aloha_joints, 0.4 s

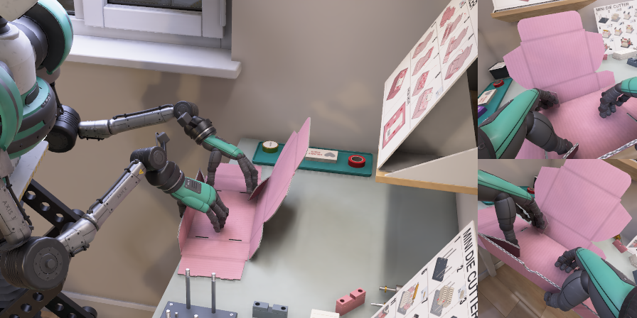R joints 23 14 -55 108 -2 -77 63, 421 60 820, 1 22 -98, 100 0 1, 55, tips 17 14 124, 21 84 126, 5 84 126, -11 84 121, -28 87 110. L joints 2 15 1 109 43 -62 2, 484 167 837, 6 -48 -88, -99 11 -13, 82, tips 15 0 125, 21 -96 126, 4 -98 125, -13 -99 122, -27 -96 106. Torso joints 287. Base. Camera 504 -1256 1704, 0 88 -48, 100 1 2
[0.036, 0.268, 0.022, 1.899, 0.756, -1.080, 0.037, 0.85, 0.015, 0.000, 0.125, 0.021, -0.096, 0.126, 0.004, -0.098, 0.125, -0.013, -0.099, 0.122, -0.027, -0.096, 0.106, 0.409, 0.248, -0.954, 1.887, -0.036, -1.348, 1.102, 0.58, 0.017, 0.014, 0.124, 0.021, 0.084, 0.126, 0.005, 0.084, 0.126, -0.011, 0.084, 0.121, -0.028, 0.087, 0.110, 0.287, 0.000, 0.000, 0.000]

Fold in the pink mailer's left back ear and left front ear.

[0.038, 0.268, 0.022, 1.896, 0.757, -1.080, 0.037, 0.91, 0.015, 0.004, 0.125, 0.021, -0.098, 0.126, 0.004, -0.099, 0.125, -0.013, -0.099, 0.122, -0.028, -0.099, 0.105, 0.407, 0.244, -0.953, 1.873, -0.019, -1.344, 1.098, 0.56, 0.017, 0.015, 0.124, 0.021, 0.084, 0.126, 0.004, 0.083, 0.127, -0.011, 0.084, 0.121, -0.028, 0.086, 0.110, 0.287, 0.000, 0.000, 0.000]
